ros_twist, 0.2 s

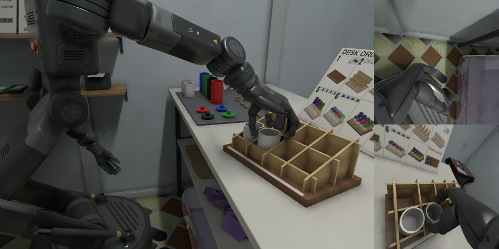R 314 -653 849, 14 4 -99, 60 -80 6, 63, tips 15 8 124, 24 87 125, 6 84 125, -10 40 63, -21 39 57. L 218 192 410, 46 -74 -48, -18 -61 77, 96, tips 15 12 123, 21 -106 124, 4 -106 125, -13 -107 122, -28 -104 102. Base. Camera -211 -1010 1091, 56 75 -34, 80 -60 -1

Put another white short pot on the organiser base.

right_twist: {linear: {x: 0.000, y: 0.000, z: 0.000}, angular: {x: 0.00, y: 0.00, z: 0.00}}
right_gripper: {position: 0.062}
right_thumb: {thumb_x: 0.000, thumb_y: 0.000, thumb_z: 0.000}
right_index: {index_x: 0.000, index_y: -0.003, index_z: 0.005}
right_middle: {middle_x: 0.000, middle_y: 0.000, middle_z: 0.000}
right_ring: {ring_x: 0.001, ring_y: -0.002, ring_z: 0.009}
right_little: {little_x: -0.003, little_y: 0.001, little_z: 0.010}
left_twist: {linear: {x: 0.000, y: 0.000, z: 0.000}, angular: {x: 0.00, y: 0.00, z: 0.00}}
left_gripper: {position: 0.096}
left_thumb: {thumb_x: 0.000, thumb_y: 0.000, thumb_z: 0.000}
left_index: {index_x: 0.000, index_y: 0.000, index_z: 0.000}
left_middle: {middle_x: 0.000, middle_y: 0.000, middle_z: 0.000}
left_ring: {ring_x: 0.000, ring_y: 0.000, ring_z: 0.000}
left_little: {little_x: 0.000, little_y: 0.000, little_z: 0.000}
cmd_vel: {linear: {x: 0.000, y: 0.000}, angular: {z: 0.00}}
